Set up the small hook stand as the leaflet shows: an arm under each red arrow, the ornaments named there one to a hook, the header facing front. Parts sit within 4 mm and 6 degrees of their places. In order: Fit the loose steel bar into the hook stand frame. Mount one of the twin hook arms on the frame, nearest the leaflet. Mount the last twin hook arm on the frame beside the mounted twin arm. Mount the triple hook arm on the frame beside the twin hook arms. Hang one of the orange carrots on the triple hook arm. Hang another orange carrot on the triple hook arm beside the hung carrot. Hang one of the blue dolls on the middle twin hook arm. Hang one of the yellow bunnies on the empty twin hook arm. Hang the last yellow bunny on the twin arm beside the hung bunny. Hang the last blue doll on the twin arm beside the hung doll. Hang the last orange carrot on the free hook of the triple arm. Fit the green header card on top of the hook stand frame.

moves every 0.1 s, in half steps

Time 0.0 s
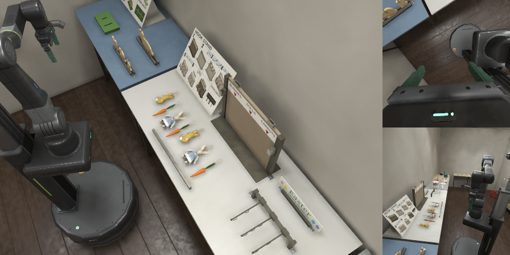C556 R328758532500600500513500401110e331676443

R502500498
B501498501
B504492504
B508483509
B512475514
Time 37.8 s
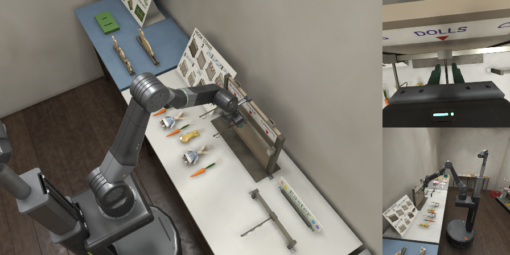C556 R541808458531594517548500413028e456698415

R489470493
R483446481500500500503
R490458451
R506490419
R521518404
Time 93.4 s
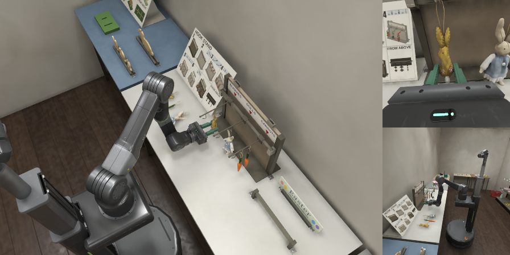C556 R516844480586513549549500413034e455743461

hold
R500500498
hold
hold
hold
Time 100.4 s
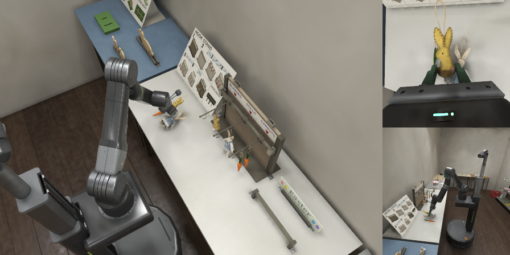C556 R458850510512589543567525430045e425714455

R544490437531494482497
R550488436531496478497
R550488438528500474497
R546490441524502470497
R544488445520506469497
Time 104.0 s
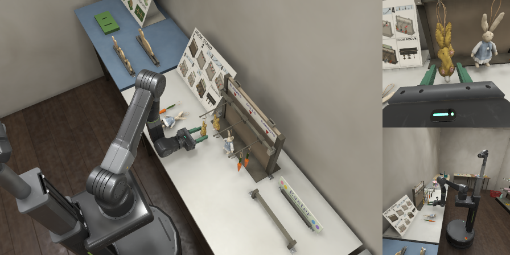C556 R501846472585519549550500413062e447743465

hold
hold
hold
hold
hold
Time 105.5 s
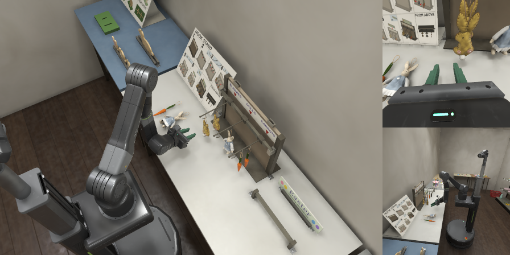C556 R484847474560551561569504428035e441727459

R474500530490486535500
R474500532490488535500
R474498532490492535500
R474498534486496535500
R472498534482498533500
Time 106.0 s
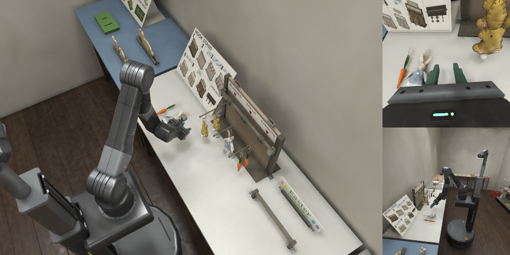C556 R477848483535573559571521433035e439714449

R470500536480502531500
R472498534476504528500
R470498534474506526500
R470496536471506522500
R470498536469508520500
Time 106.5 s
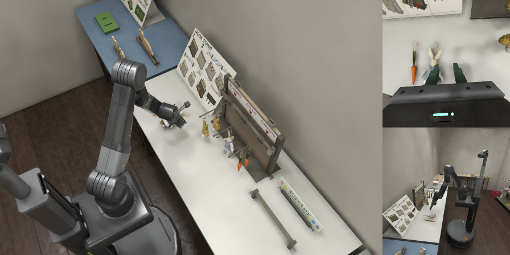C556 R470848494516590540563522425035e433709447

R470496534469508518500
R470496532469510518500
R472496530467510516500
R476496528469508512500
R479496522475508510500
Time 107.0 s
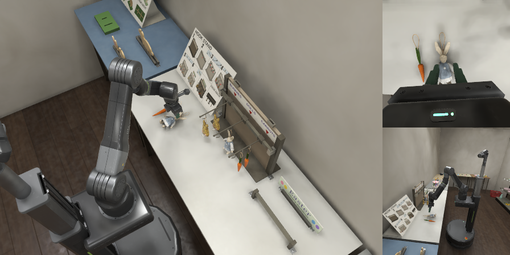C556 R463847503504599510553507416035e429713452

R485496513482506507500
R492496507488502505500
R496498502494502502500
R496498500
R498498498
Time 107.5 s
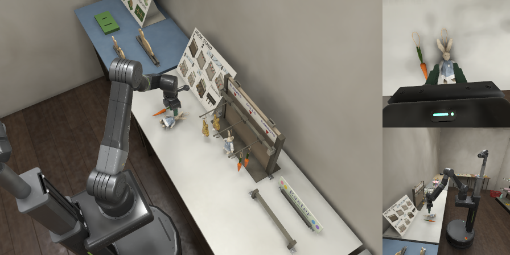C556 R461847506500600500550500413035e428716455

hold
hold
R504522500495498510500
R506546502489498519500
R510562503489500517500
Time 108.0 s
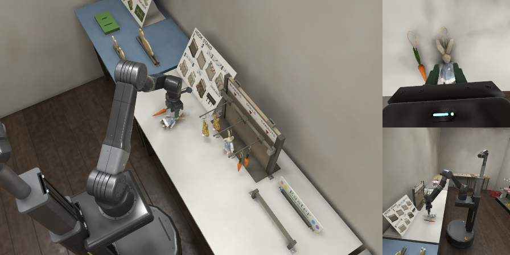C556 R462853506492600495551500414035e432722459

R506564502493500511497
R504554500496500506500
R502540500
R502522498
R500510498
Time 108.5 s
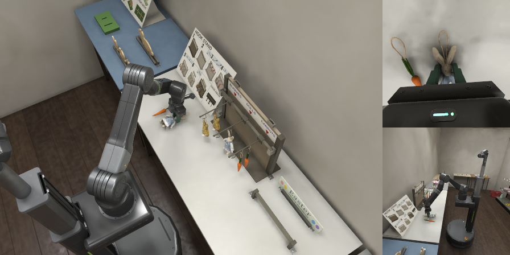C556 R463865507488599492551500414032e436733465

R500500498502500500497
hold
R500498498500500500497
hold
R498498498500500500497
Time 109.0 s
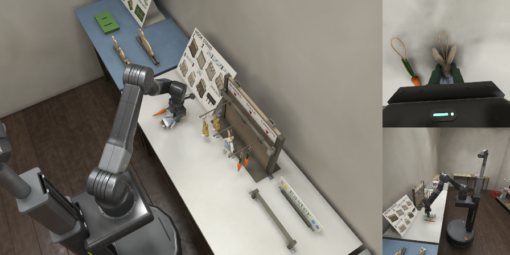C556 R463865507488599493551500414023e436733465

hold
R498492496500500500497
R496468494
R491442491504498498497
R498432476513496491497
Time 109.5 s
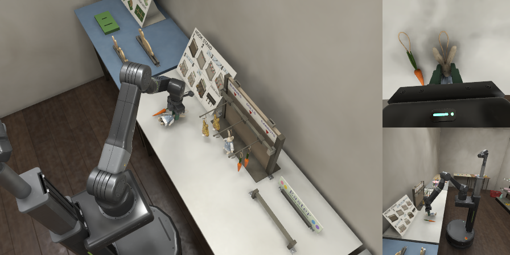C556 R461857506489599495552501414022e435728462

R509440459521492484497
R518456449525490482497
R524472444527490480497
R528478444529492478497
R528478444531494480497
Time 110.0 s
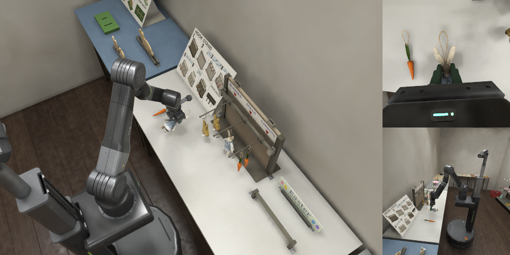C556 R467848493505598517559510420020e433710448

R532480444531496480497
R532480446531496480497
R534480445531496478497
R540480445528498476497
R542482445526500474497
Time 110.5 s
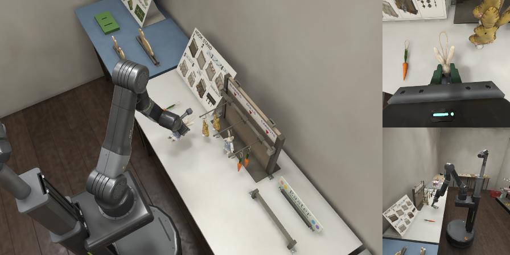C556 R477843477525586546565520427019e437704439

R542480447524502472497
R540482449522504470497
R538482449518506469497
R539484451514508467497
R539484455512510465497
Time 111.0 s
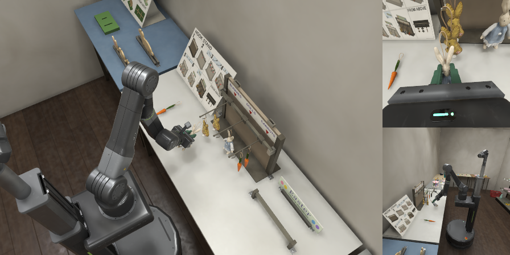C556 R488838464549566557567513427018e445707439

R539486457510514465497
R537486457508516467497
R537486457506518468497
R535488459506520470497
R535488461508520469497
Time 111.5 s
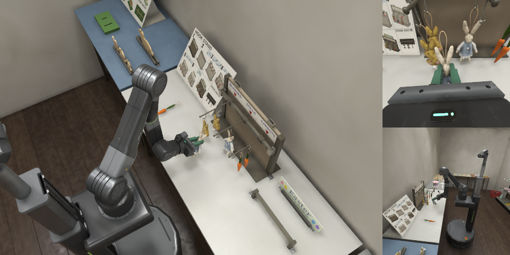C556 R498835453574544550557499418017e451717446

R533488464508522469497
R532488466510524471497
R530488468512524473497
R528490468512524475497
R526490468512522475497
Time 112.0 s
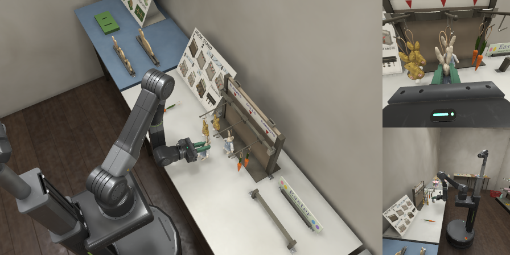C556 R507832444592519535537496407016e457731453

R520490475513518479497
R515492481511516483497
R509494487509510487497
R505496490506506494497
R504498494504504496497
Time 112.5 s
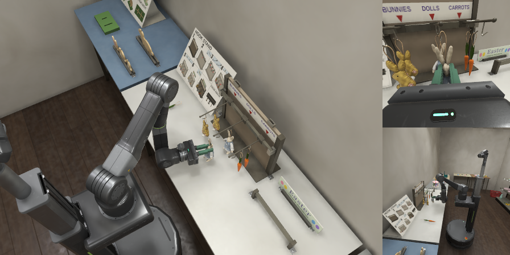C556 R510831440596505526526499403015e460739456

R502498498
R500498498500500500497
hold
R498500498500500500497
hold
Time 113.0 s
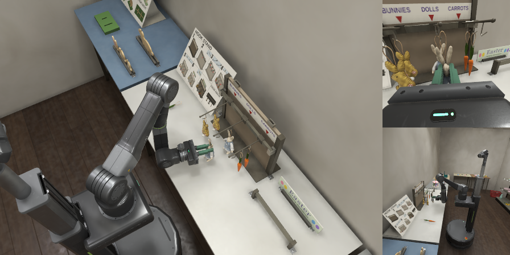C556 R510831440596505526526500403015e460740456

R502500500500500500497
R512498505
R525500512502500500497
R531500516
R531500516500500500497
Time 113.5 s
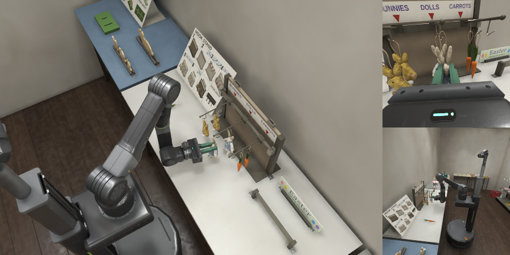C556 R516831443597504526526500403014e462739454

R525504512
R517512509
R510516505500500500497
R506516502500500500520
R504510500
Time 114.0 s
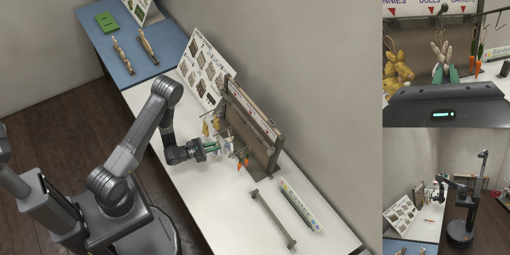C556 R520835446596505526526500403014e464741453

hold
hold
hold
hold
hold
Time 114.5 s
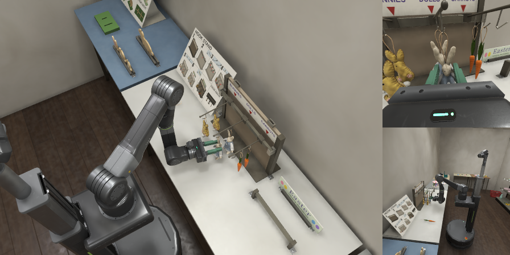C556 R520835446596505526526500403034e465741453

R469500492496496504500
R441502490493492509500
R434504501487486515500
R443508514485480521500
R452508525486476523500
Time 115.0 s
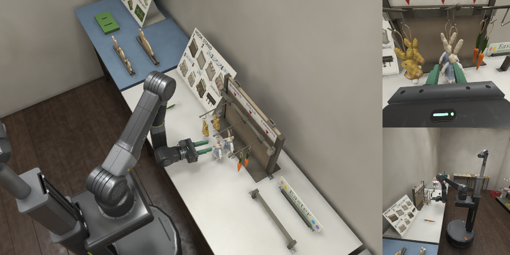C556 R506836447591520536538495408034e457737456

R458508533490474525500
R461506541492474529500
R461506545494476530500
R461506547496476530500
R459508549498478530500
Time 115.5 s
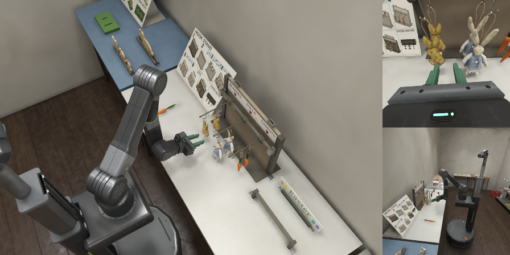C556 R496839459572545553559502419034e450724452

R458508551498480532500
R456506551496480534500
R456506551496482534500
R454506553496486534500
R450508558493490537500
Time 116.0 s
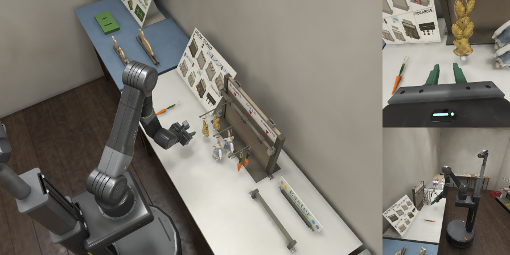C556 R483841474545565561567520428034e443712446

R448506560491490537500
R446506562486494535500
R442508564482498533500
R439508569478500532500
R439508569474502530500
